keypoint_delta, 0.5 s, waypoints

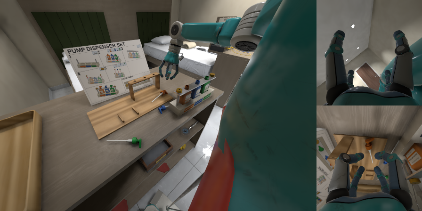R 49 273 560, -23 96 -17, 1 -18 -98, 38, tips 0 -25 123, 26 0 123, 0 26 123, -25 0 123. L -185 -282 -72, 81 -57 -12, -3 17 -98, 126, tips 0 73 123, 73 0 123, 0 -73 123, -73 0 123. Base. Head -52 41. Camera 1177, 0 66 75, 100 0 0

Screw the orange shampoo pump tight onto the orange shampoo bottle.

R487554493488497501512500494t500500500i500500500m500500500r500500500 L500500500 B500500500 E501500
